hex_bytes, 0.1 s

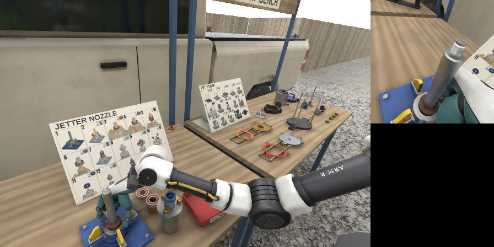R -189 512 337, -6 93 -37, -99 0 16, 40, tips 15 9 124, 15 85 126, 6 44 74, -10 40 66, -21 39 60. Base. Camera 1377, 2 47 88, 100 -5 0

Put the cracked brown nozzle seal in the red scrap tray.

8008008008008008009C380084C8007FF7B97FB800800800800800800800800800800800800
